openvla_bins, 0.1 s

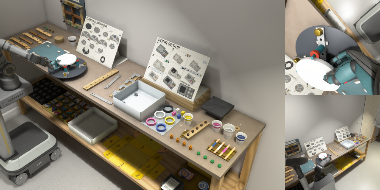R -611 -236 2439, 66 -41 63, -9 79 61, 26, tips 13 20 104, 20 58 105, 5 59 105. Base. Camera 2248, -1 -79 -61

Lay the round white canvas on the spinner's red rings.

121 132 122 128 128 128 87 128 127 128 128 129 128 128 129 128 128 128 128
